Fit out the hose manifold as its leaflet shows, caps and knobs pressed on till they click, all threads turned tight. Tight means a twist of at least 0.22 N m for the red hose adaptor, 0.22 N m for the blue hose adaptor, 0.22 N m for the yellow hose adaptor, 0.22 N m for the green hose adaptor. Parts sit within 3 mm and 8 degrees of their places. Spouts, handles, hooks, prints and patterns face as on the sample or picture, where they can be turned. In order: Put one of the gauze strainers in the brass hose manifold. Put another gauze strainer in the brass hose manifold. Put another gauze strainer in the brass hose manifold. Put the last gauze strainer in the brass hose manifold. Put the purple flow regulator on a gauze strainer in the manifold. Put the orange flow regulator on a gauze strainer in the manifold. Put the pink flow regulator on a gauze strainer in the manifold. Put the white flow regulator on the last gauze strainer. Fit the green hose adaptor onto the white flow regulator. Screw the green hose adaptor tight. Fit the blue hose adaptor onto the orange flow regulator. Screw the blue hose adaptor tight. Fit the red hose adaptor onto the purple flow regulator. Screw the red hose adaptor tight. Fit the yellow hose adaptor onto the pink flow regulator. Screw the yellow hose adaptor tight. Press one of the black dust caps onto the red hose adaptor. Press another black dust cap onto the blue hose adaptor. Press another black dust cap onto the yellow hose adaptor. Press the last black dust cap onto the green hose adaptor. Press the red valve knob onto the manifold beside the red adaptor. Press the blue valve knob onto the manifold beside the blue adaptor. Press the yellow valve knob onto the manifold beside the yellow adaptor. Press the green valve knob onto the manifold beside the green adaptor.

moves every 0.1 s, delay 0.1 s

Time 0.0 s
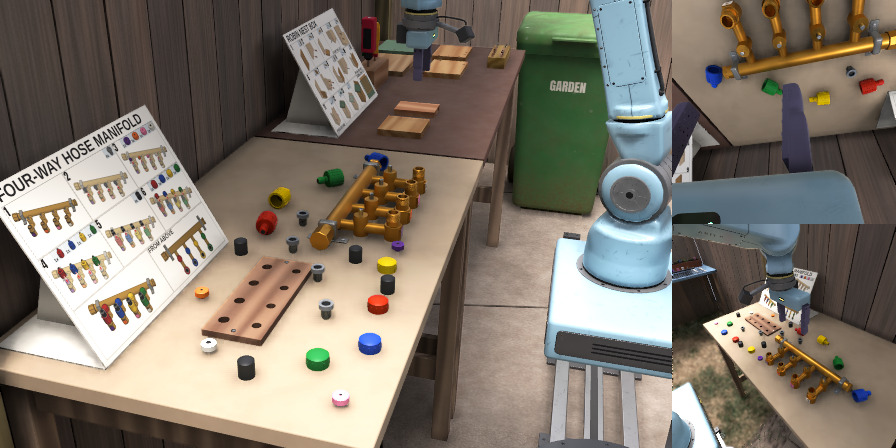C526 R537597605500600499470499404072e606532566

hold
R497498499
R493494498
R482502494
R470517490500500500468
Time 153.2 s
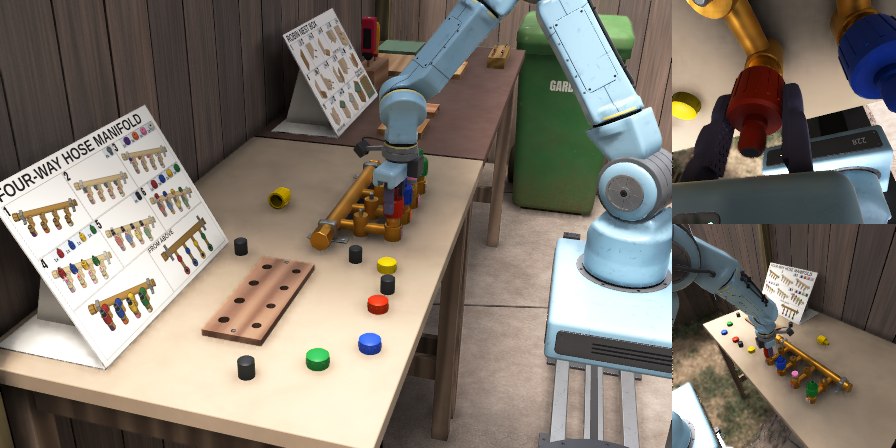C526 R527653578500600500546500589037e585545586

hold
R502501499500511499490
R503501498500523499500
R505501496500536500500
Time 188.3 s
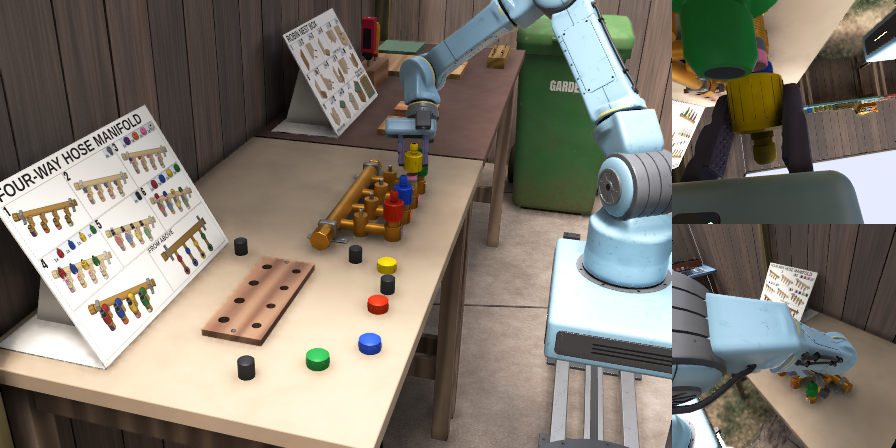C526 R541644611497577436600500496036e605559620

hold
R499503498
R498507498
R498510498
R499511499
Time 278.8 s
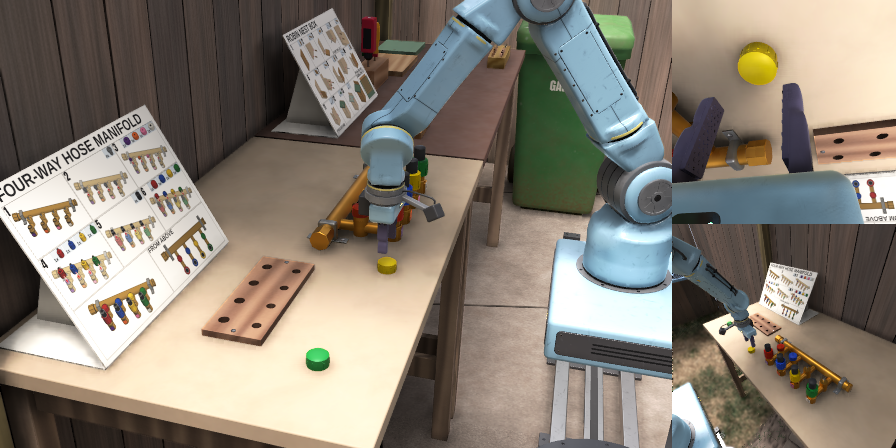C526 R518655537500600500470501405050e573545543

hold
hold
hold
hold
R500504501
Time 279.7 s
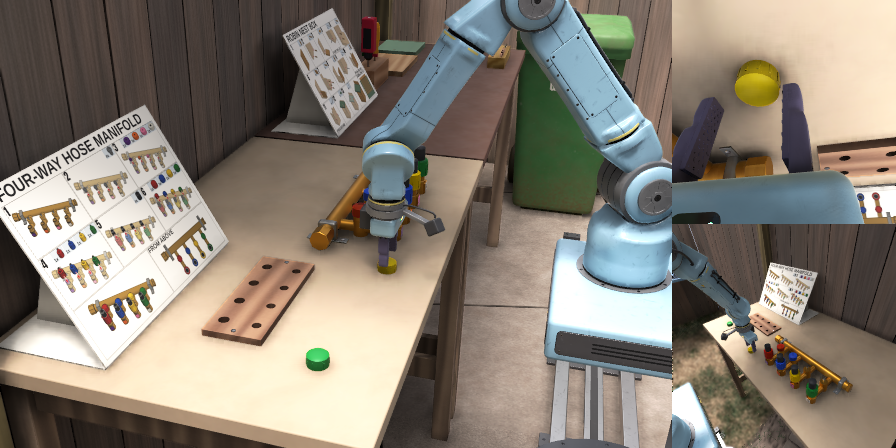C526 R519663538500600500470500405050e569548543

R500510502500500500472
hold
R501502502
R501500501
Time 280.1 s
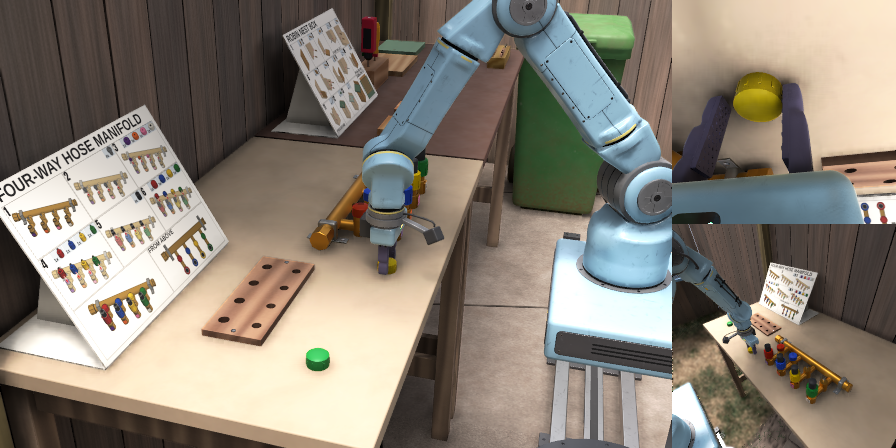C526 R519667538500600500470500405038e566550543

hold
hold
hold
hold
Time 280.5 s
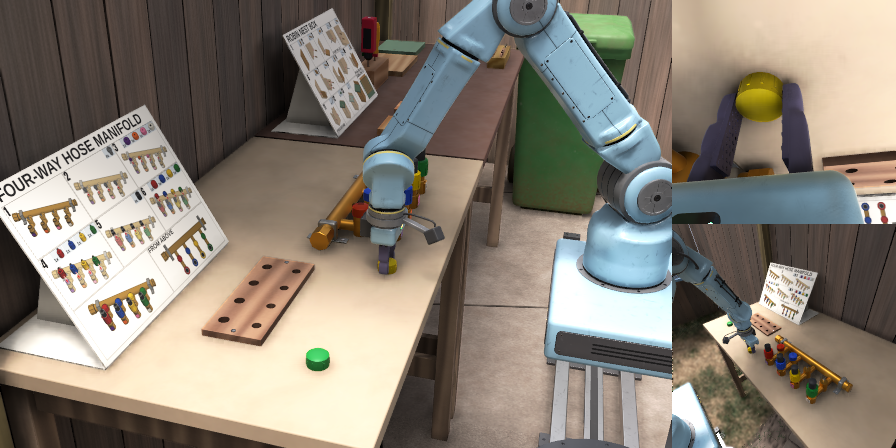C526 R519667539500600500470500405033e566550544

R500493500
R500483501
R500468503
R500457506
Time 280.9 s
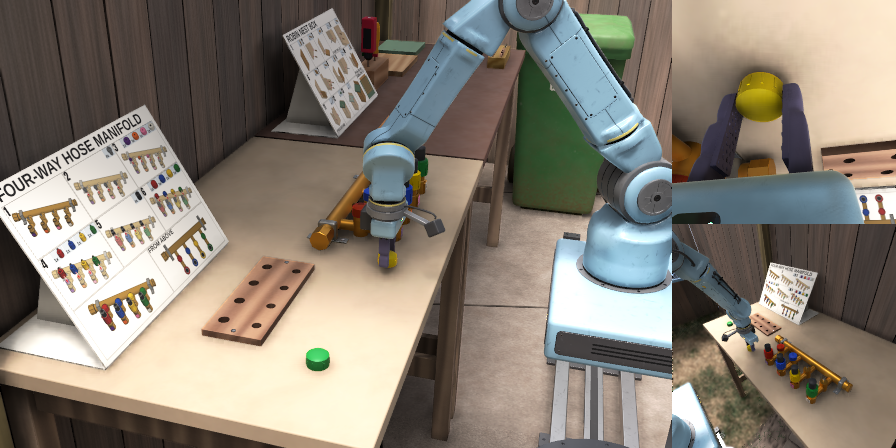C526 R519663539500600500470500405033e569549544

R500453515
R500456525
R500464537
R501475545
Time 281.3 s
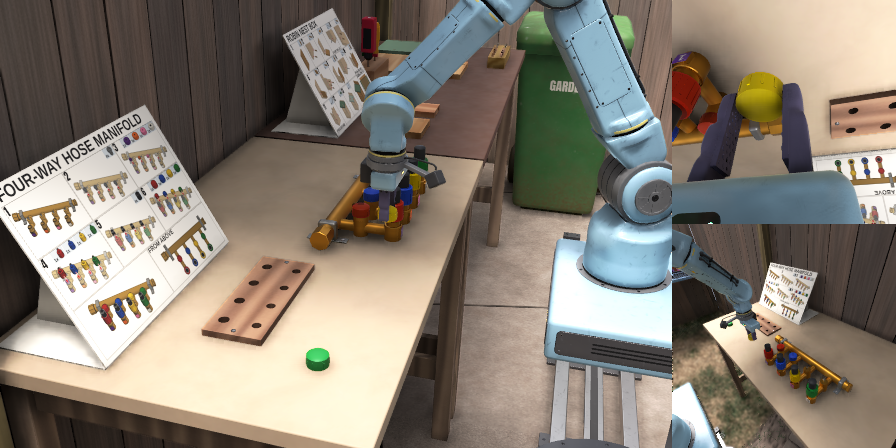C526 R519642547500600500470500405032e581541548

R501486551
R501494554
R501499555
R501500555
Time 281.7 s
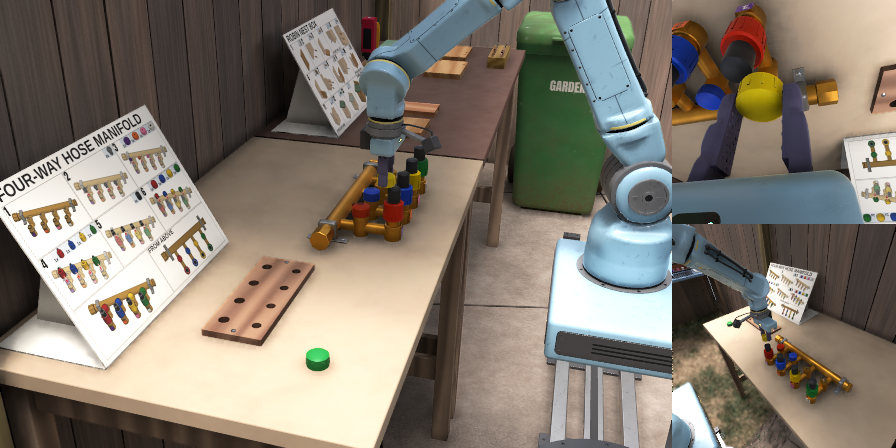C526 R519637569500600500470500405032e584539556

R502501555
R501502554
R501506554
R502510553
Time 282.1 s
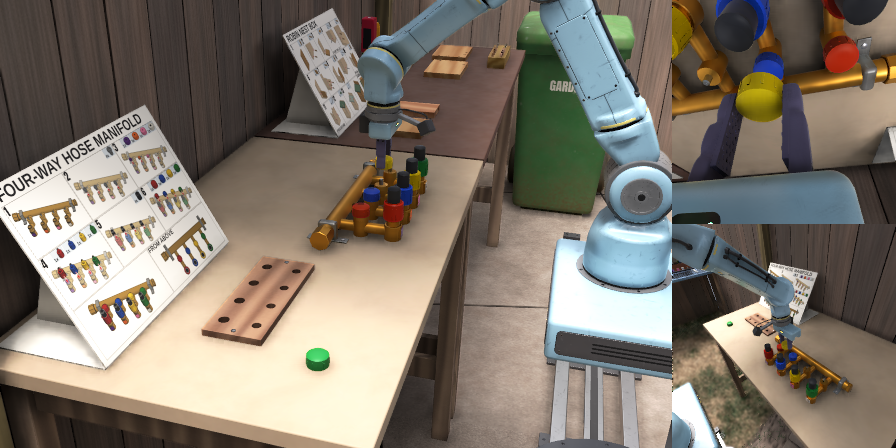C526 R519637593500600500470500405032e582541566

R502518546
R501525537
R500525522
R500518509
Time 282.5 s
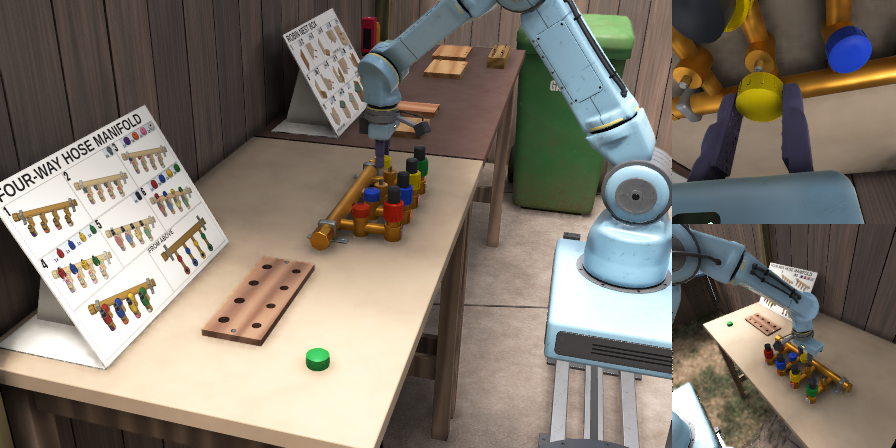C526 R520646612500600499470499405032e577547577

R500509501
R500503500
hold
hold
R499505500
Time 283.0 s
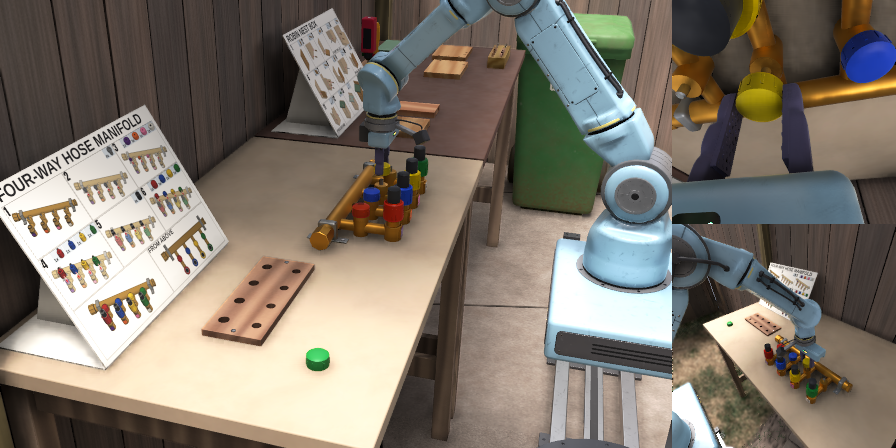C526 R520649613500600500470500405032e574549579

R499510500
R499512500
R500512500
R500512500
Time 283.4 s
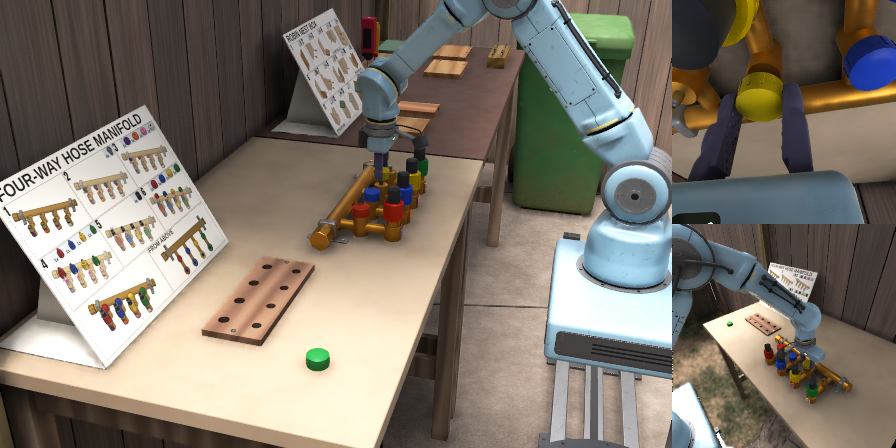C526 R519653613500600500470500405032e573551580

R500510500
R500508500
R500511500
R500514500
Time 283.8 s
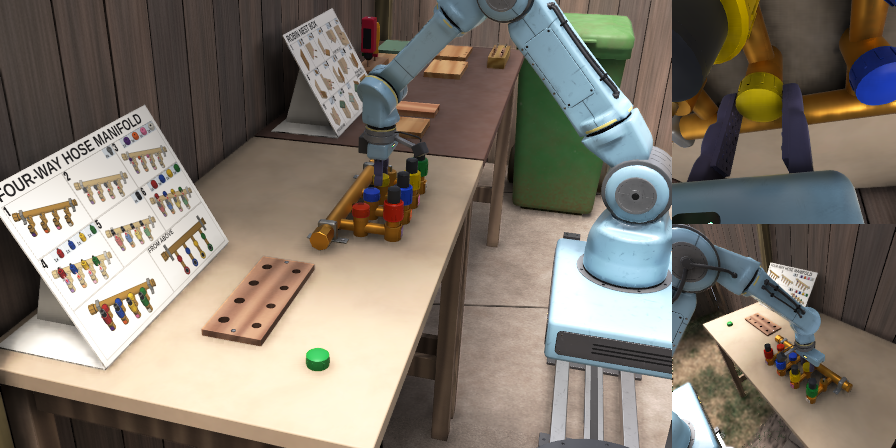C526 R519656613499600500470500405032e571552581

R500516500
hold
R501515499
hold
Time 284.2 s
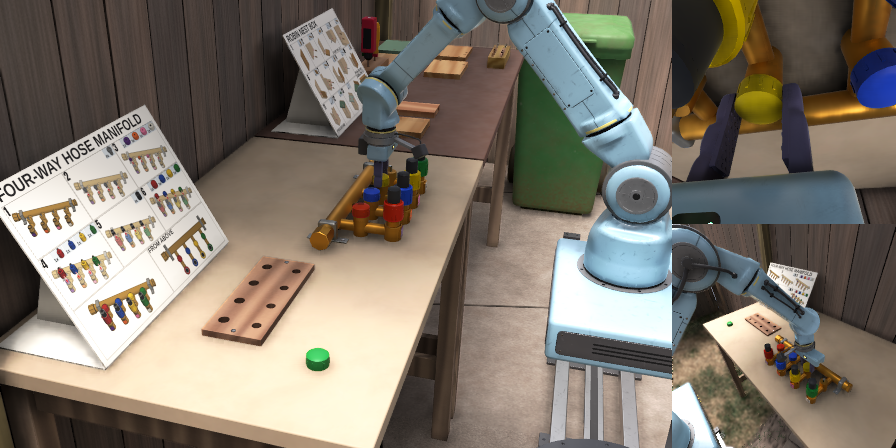C526 R519657613499600501469501405033e571552581

hold
R500509499
R500506500
R500502500
